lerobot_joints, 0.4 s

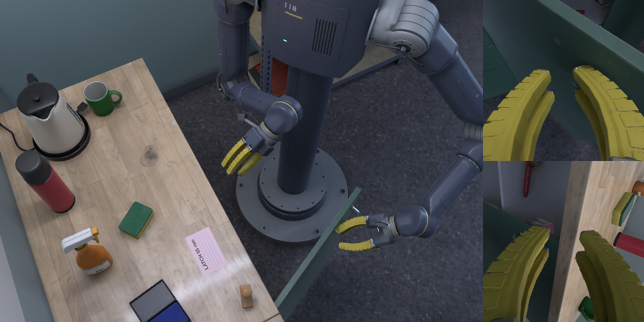R joints 1 5 -53 131 6 -146 29, 389 -106 866, 65 -42 -63, 51 -36 78, 36. L joints -10 46 -16 103 -98 53 -75, 420 272 739, 36 -76 -54, -84 -52 16, 25. Camera 992 218 2194, -42 -21 -88, -40 91 -2
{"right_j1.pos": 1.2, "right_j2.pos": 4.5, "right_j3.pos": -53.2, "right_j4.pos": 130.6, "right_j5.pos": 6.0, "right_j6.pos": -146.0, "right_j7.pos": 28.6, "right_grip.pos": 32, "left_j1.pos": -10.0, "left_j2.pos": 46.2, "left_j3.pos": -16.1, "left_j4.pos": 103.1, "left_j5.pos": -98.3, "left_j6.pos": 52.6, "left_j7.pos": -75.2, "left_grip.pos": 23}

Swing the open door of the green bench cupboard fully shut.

{"right_j1.pos": 1.2, "right_j2.pos": 4.5, "right_j3.pos": -53.2, "right_j4.pos": 130.6, "right_j5.pos": 6.0, "right_j6.pos": -145.9, "right_j7.pos": 28.6, "right_grip.pos": 31, "left_j1.pos": -6.5, "left_j2.pos": 42.6, "left_j3.pos": -23.5, "left_j4.pos": 107.9, "left_j5.pos": -107.8, "left_j6.pos": 53.6, "left_j7.pos": -69.6, "left_grip.pos": 22}
